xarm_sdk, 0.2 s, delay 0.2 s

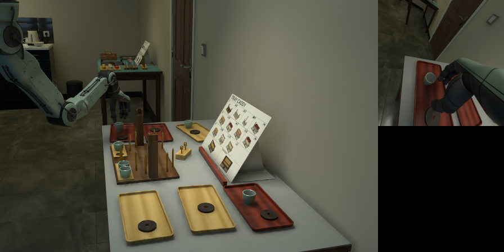R 562 517 102, -1 -1 -100, 72 70 -1, 57, tips 19 18 148, 31 94 150, 8 94 150, -13 48 80. Base. Camera 172 -1297 648, 38 87 -31, 92 -40 2
arm.set_servo_cartesian([561.5, 516.5, 102.0, -179.2, -0.2, 134.2])
arm.set_gripper_position(420)
arm.move_thumb(19.2, 18.2, 148.3)
arm.move_index(31.2, 94.0, 150.2)
arm.move_middle(7.9, 94.3, 149.6)
arm.move_ring(-13.5, 48.2, 79.5)
base.move(0.0, 0.0, 0.0)

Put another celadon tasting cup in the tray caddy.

arm.set_servo_cartesian([575.2, 574.9, 91.2, -180.2, 0.0, 127.2])
arm.move_thumb(19.3, 18.9, 148.4)
arm.move_index(31.2, 94.2, 150.2)
arm.move_middle(7.9, 94.4, 149.6)
arm.move_ring(-13.4, 48.3, 78.9)
base.move(0.2, 0.0, 0.0)
